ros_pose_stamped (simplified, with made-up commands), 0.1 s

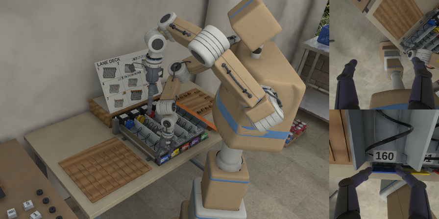R 307 -88 33, 1 -1 -100, -70 -71 0, 53, tips 0 -35 146, 0 34 147. L 394 113 495, 0 0 -100, 0 -100 0, 126, tips 0 75 146, 0 -74 147. Base. Camera 366 1097 1105, -2 -84 -55, -100 -3 9
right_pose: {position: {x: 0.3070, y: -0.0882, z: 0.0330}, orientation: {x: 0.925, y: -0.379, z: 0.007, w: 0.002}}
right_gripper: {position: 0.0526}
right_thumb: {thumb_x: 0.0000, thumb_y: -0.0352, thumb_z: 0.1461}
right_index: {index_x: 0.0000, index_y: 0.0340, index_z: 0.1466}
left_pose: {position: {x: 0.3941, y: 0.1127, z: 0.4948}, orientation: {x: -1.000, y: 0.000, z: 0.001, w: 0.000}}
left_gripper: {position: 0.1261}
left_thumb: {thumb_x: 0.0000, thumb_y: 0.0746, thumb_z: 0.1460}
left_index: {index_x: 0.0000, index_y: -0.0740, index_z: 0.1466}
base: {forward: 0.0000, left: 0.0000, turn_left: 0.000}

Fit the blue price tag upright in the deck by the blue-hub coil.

right_pose: {position: {x: 0.3077, y: -0.0888, z: 0.0435}, orientation: {x: 0.925, y: -0.379, z: 0.007, w: 0.002}}
right_gripper: {position: 0.0606}
right_thumb: {thumb_x: 0.0000, thumb_y: -0.0402, thumb_z: 0.1461}
right_index: {index_x: 0.0000, index_y: 0.0390, index_z: 0.1466}
left_pose: {position: {x: 0.3938, y: 0.1126, z: 0.4949}, orientation: {x: -1.000, y: 0.000, z: 0.001, w: 0.001}}
base: {forward: 0.0002, left: 0.0001, turn_left: 0.000}
